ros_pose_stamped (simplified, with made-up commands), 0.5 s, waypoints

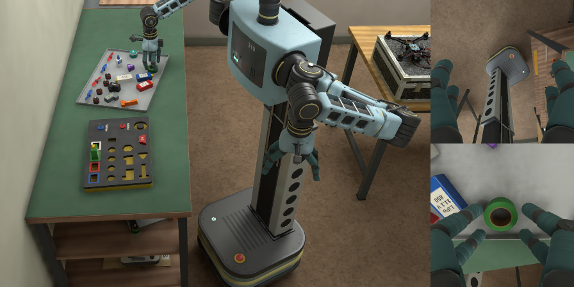R 219 -568 891, 0 0 -100, -61 -79 0, 45, tips 18 -30 131, 19 31 132, -19 30 131, -19 -30 131. L 234 421 1174, 0 0 -100, 80 -60 0, 112, tips 19 66 131, 19 -66 131, -19 -66 131, -19 66 131. Base. Camera 821 1028 2046, -36 -62 -70, -88 48 3
right_pose: {position: {x: 0.2188, y: -0.5678, z: 0.8905}, orientation: {x: 0.947, y: -0.322, z: 0.000, w: 0.001}}
right_gripper: {position: 0.0449}
right_thumb: {thumb_x: 0.0185, thumb_y: -0.0305, thumb_z: 0.1311}
right_index: {index_x: 0.0186, index_y: 0.0307, index_z: 0.1316}
right_middle: {middle_x: -0.0186, middle_y: 0.0300, middle_z: 0.1309}
right_ring: {ring_x: -0.0186, ring_y: -0.0300, ring_z: 0.1310}
left_pose: {position: {x: 0.2339, y: 0.4208, z: 1.1737}, orientation: {x: -0.896, y: -0.445, z: 0.001, w: 0.001}}
left_gripper: {position: 0.1117}
left_thumb: {thumb_x: 0.0186, thumb_y: 0.0661, thumb_z: 0.1310}
left_index: {index_x: 0.0186, index_y: -0.0661, index_z: 0.1310}
left_middle: {middle_x: -0.0186, middle_y: -0.0661, middle_z: 0.1310}
left_ring: {ring_x: -0.0186, ring_y: 0.0661, ring_z: 0.1310}
base: {forward: 0.0000, left: 0.0000, turn_left: 0.000}

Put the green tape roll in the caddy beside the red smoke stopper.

right_pose: {position: {x: 0.2196, y: -0.5677, z: 0.8762}, orientation: {x: 0.947, y: -0.322, z: 0.001, w: 0.000}}
right_gripper: {position: 0.0448}
right_index: {index_x: 0.0186, index_y: 0.0303, index_z: 0.1315}
right_middle: {middle_x: -0.0186, middle_y: 0.0294, middle_z: 0.1312}
right_ring: {ring_x: -0.0186, ring_y: -0.0293, ring_z: 0.1312}
